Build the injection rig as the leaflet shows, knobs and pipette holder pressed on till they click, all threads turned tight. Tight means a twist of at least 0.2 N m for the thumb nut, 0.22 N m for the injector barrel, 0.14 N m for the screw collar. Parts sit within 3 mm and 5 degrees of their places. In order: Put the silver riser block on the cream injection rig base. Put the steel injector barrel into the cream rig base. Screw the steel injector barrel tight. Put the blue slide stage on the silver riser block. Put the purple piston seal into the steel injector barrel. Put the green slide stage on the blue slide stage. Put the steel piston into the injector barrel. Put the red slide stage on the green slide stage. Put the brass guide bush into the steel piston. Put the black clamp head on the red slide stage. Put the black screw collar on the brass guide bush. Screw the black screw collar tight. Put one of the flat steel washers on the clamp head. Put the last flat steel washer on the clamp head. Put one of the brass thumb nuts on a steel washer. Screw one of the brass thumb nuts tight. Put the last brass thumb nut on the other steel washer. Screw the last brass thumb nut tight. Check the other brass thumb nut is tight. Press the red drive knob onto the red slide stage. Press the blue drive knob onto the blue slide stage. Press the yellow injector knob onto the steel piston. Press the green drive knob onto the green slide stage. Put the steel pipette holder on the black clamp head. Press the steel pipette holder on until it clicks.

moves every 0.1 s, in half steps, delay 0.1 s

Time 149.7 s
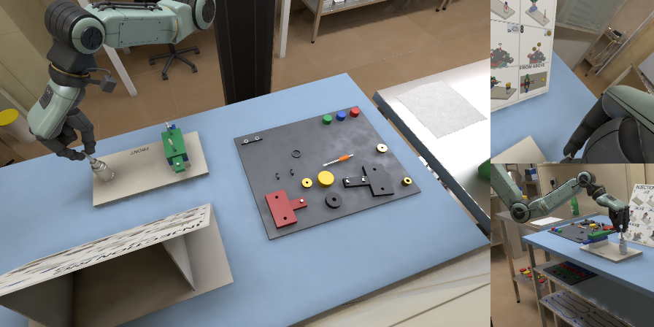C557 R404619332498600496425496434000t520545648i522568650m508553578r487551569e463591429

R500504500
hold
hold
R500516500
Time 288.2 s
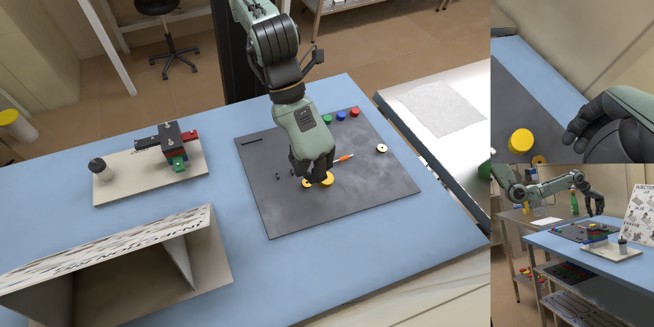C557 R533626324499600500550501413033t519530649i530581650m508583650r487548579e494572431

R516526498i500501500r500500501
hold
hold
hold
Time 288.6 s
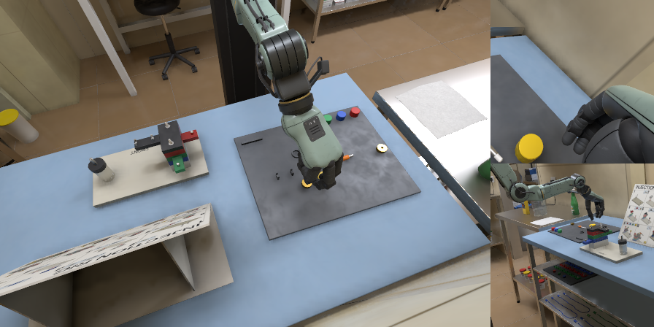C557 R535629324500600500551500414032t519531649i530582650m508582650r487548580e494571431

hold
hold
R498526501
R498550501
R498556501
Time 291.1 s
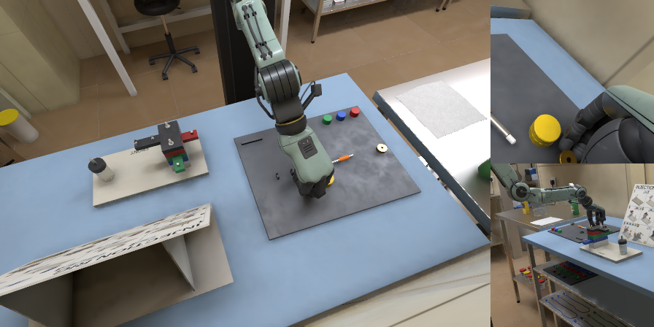C557 R535644324500600500551500414018t519535650i531571651m508573650r487548580e495571429

Rt501514496i499496498m500496498r500500496
hold
Ri499495499r500500496
Rm499495498r500500497
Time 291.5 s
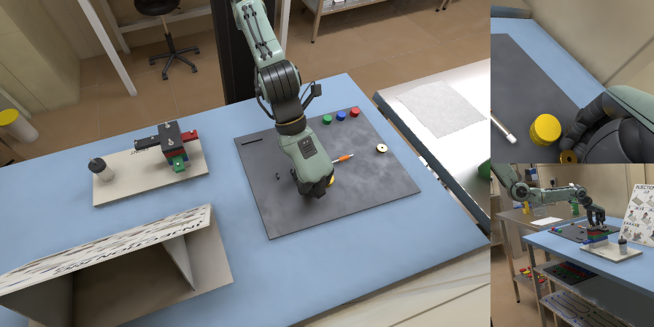C557 R535645324500600500551500414017t519536649i531572650m509573650r487548576e495571429

Rr500500497
Rr500500497
R499490498
R499466498500498500500r500501497
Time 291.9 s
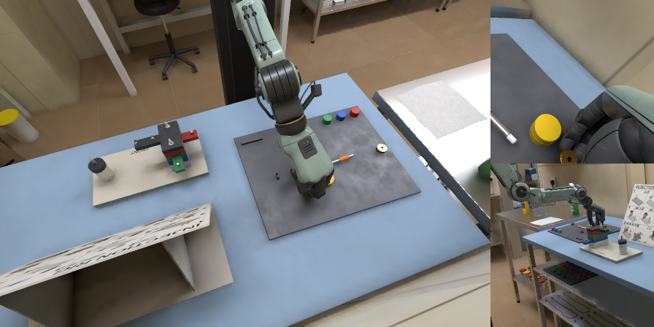C557 R535644324500600500551500414016t519537649i530572650m508573650r487548572e495571429

R484444504500494500500
R457436516500486500500i499494498r500501497
R430438525500480500500
R415446529500478500500t502511497r500501498
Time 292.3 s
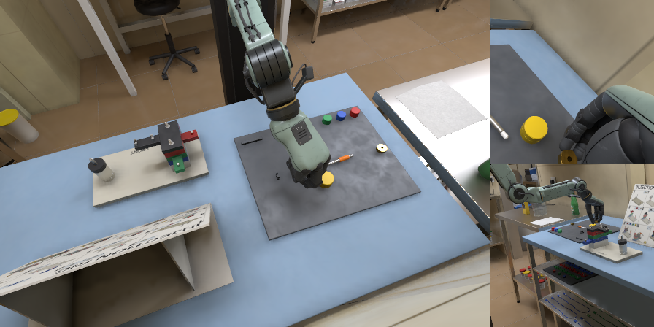C557 R526631327500600499559500419016t519537649i531572650m508573650r487550569e490573433

R406454530502478499500
R405460531502478499500r499502499
R405464531503478501500
R403468532503478501500
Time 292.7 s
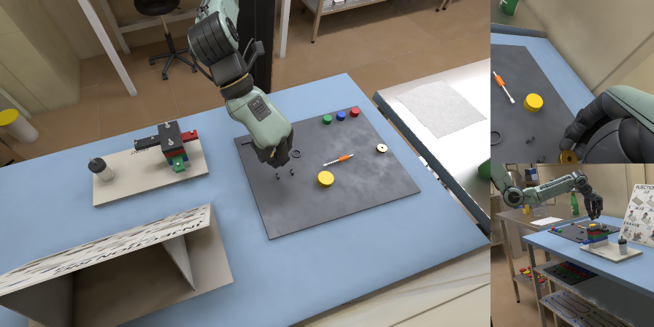C557 R505621334500600499572499431016t519537649i531572650m508573650r486552567e483574437

R401468533503478501500
R399470533503478501500
R398472532503478501500
R398476532503478501500
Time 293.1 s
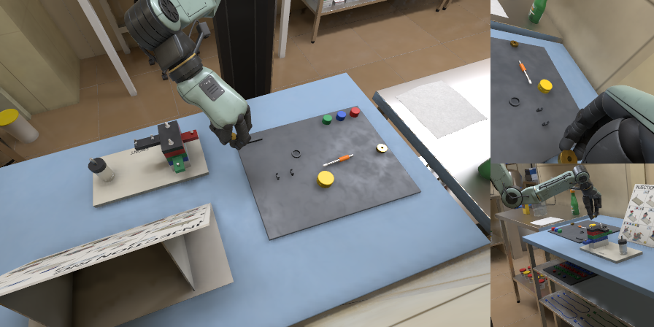C557 R483615341500600499582499443016t519537649i531572650m508573650r486552567e476574436

R399478533503478501500
R397480534502478499500
R403484532503478501500
R412488528503480501500
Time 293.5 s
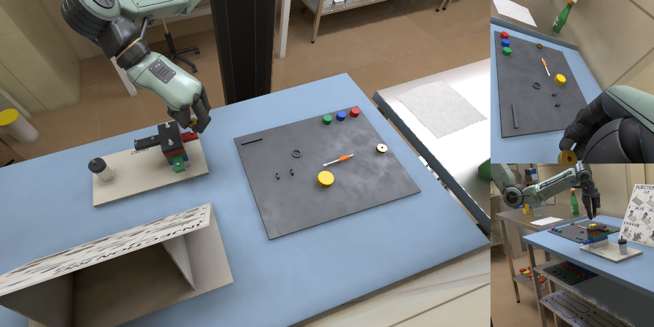C557 R461610349500600499591499458016t519537649i531572650m508573650r486552567e467571433

R428496524503484501500
R442506518503488501500
R464510513501492502500
R485504506
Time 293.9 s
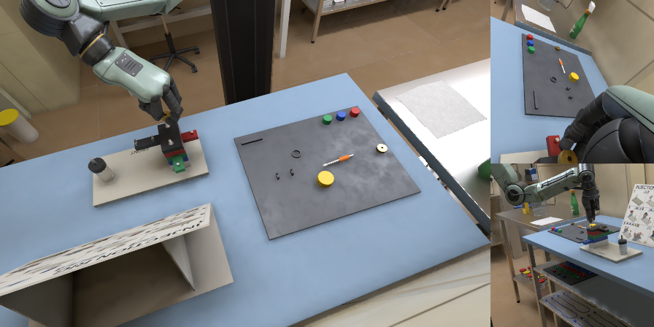C557 R448611353500600499594499467016t519537649i531572650m508573650r486552567e461569431

hold
hold
hold
hold
R499508498
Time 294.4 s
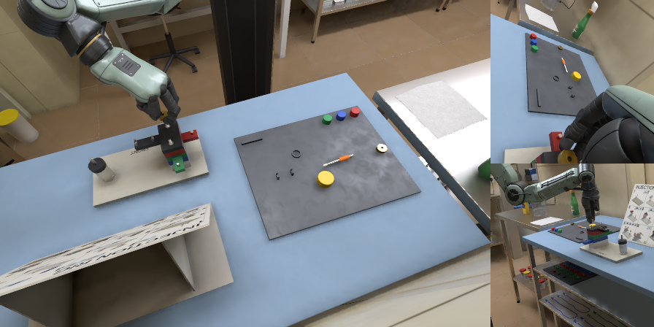C557 R448611353500600500594500467016t519537649i531572650m508573650r486552567e461569431

R497516499
R498516501
R500512500
R500510500
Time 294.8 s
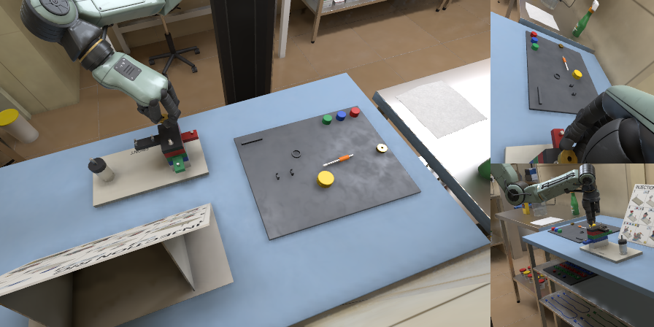C557 R448614353500600500594500467016t519537649i531572650m508573650r486552567e461569431

R500510500
hold
hold
hold
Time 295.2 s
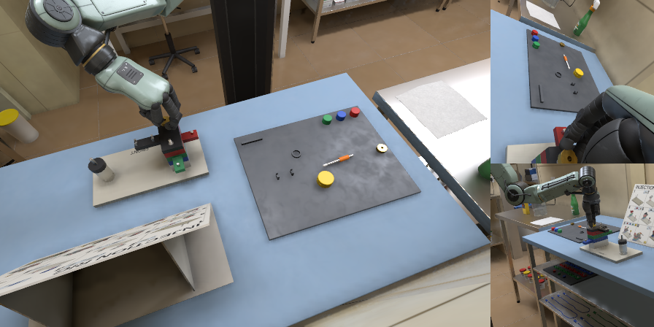C557 R448616353500600500594500467016t519537649i531572650m508573650r486552567e461569431

hold
Rt501509498
R500498500
Rm500496499
hold
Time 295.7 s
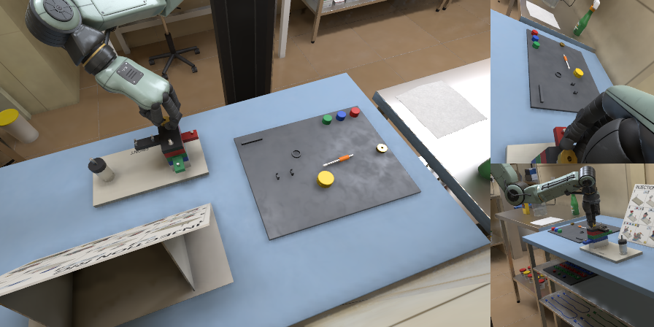C557 R448616353500600500594500467016t519537649i531572650m508573650r486552567e461569431

hold
R500506500t502512497i499493498m500495498
R500510500500506500500t502513496i499492497m500494497
R500508500500538500500
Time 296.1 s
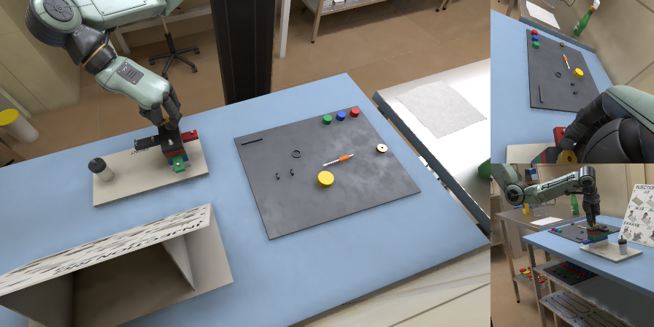C557 R448617353500600500594500466016t519537649i531572650m508573650r486552567e461569432

R500502500500572500500
R501500502500584500500t502514496i498491497
R501498502500582500500t502516496i498490497m500494498
R503498501498578501500t503518495m500493497
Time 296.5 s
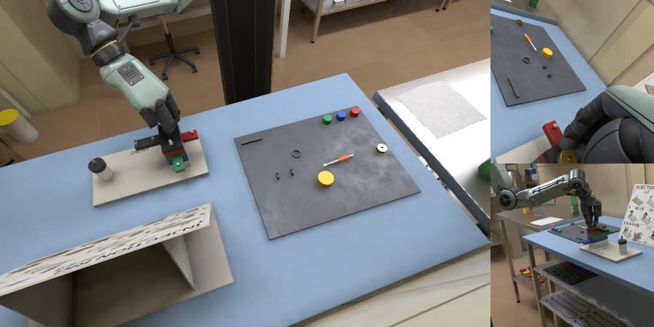C557 R448617353500600501564500423015t518538648i531572650m508572649r486552567e470576446

R502500499498574501500i498489496m500492497
R503500501498570501500t504518495
R503498501499566503500
R502498499501562502500
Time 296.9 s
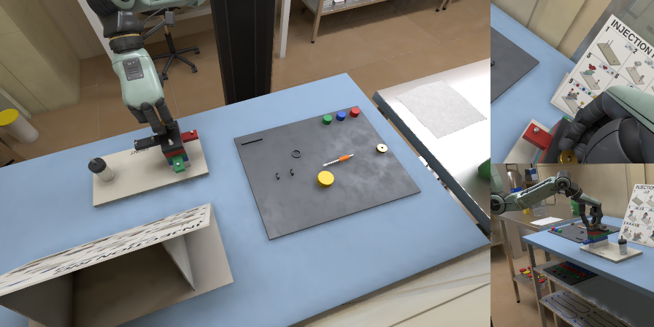C557 R448617353501600500513500401014t517538649i532571650m508572649r486552567e478579458

R502500499500558500500
R502500499500558500500
R502498499501558502500t506518495i497491497
R502500499501558502500
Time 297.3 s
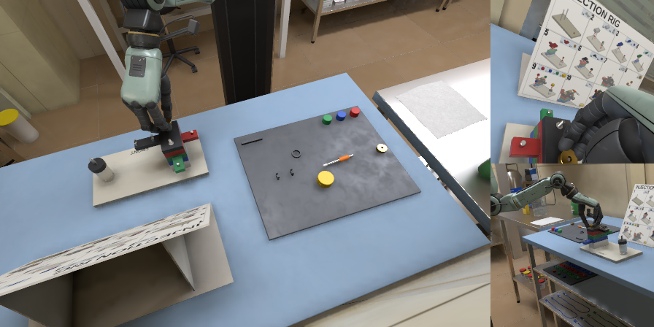C557 R448617353501600500467500405014t517538649i532570650m508572649r486552567e482580462

R502500499501560502500
R504500498501560502500
R504500498501562502500
R502500499502564499500
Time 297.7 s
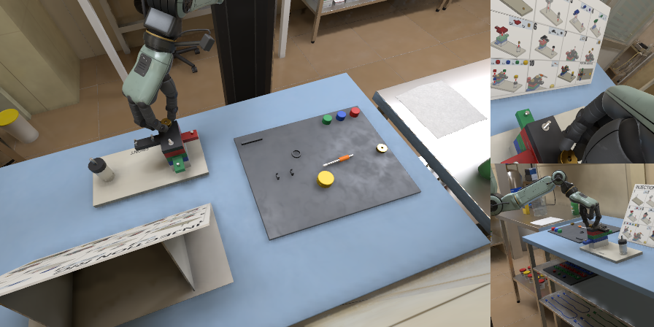C557 R448617353500600499428500430015t518538649i531571650m508572649r486552567e482579459

R503500497502566499500
R503500497503572501500
R503500497503576501500
R501500497504580498500
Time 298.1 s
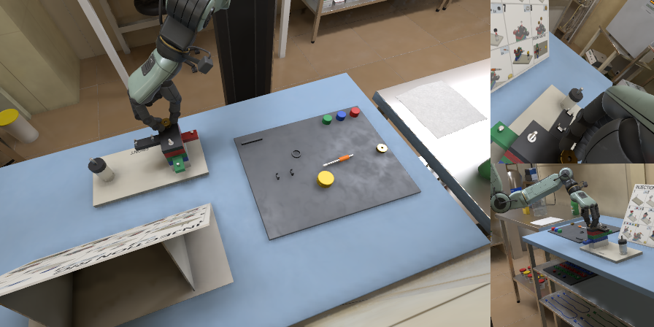C557 R448617353500600499403500477015t519538649i531571650m508572649r486552567e483577447

R500500496504584498500
R500500496504582500500
R501498497503552501500
R501498497502518499500
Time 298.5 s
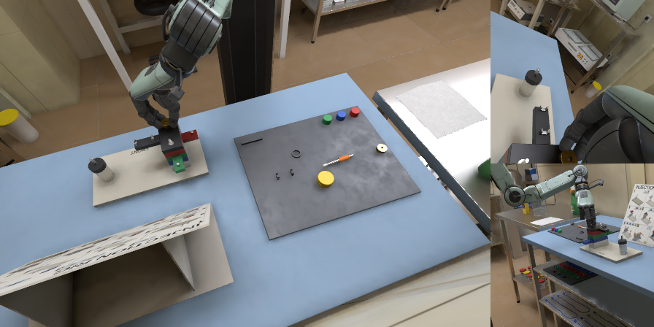C557 R448617353499600499407500536015t518538649i531571650m508572650r486552567e483572431

hold
hold
R501500497502498499500t503510497i499494498m500496498
R501500497502496499500t500501500i500499500m500499500
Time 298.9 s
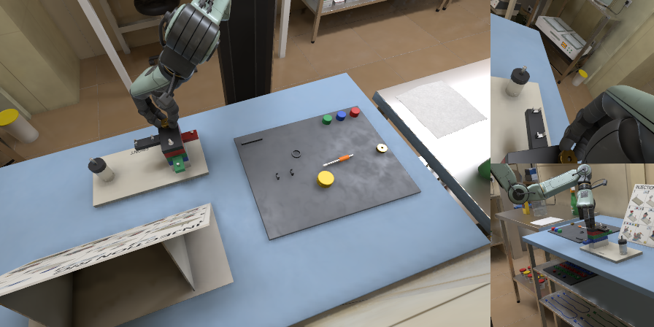C557 R448617353500600499408500539015t518538649i531571650m508572649r486552567e482572430

Rt500499500i500501500m500501500
R501500497502496499500
R501500497502492499500t500499500i500501500m500501500
R501500497500486500500i500501500m500501500
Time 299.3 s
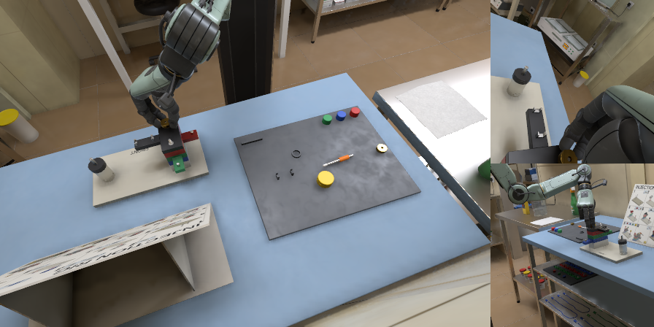C557 R448617352500600500407500537018t518536649i531573650m508574650r486552567e483572430

R502500499499458498500t500496500i500505500m500505500
R503500501499428498500t501495500i499508500m500507500r500498505
R502500504500418500500t501497500i500506500m501506500r501497508
R500500504500420500500i500502500m501503500r501498509
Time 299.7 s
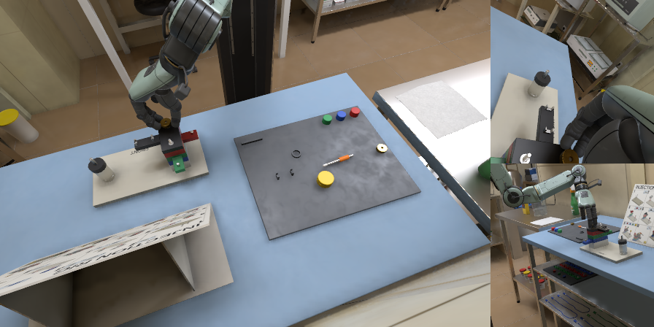C557 R448617352501600500400501498029t518532649i530579650m508580650r486550570e483576444

R499502503498422501500t501501500m500499500r500499507
R498502501498428501500
R499502503498434501500r500500503
R501500502497436499500
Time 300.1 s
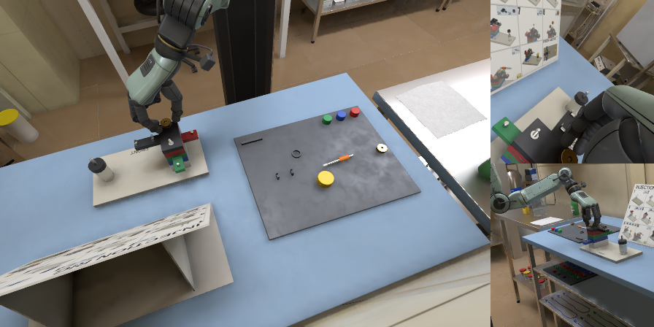C557 R448617352500600501417500444028t519532649i531580650m508580650r486549578e482579457

R501500502499440498500r500500501
R498500501500442500500
R498502501499442498500
R498502501499442498500
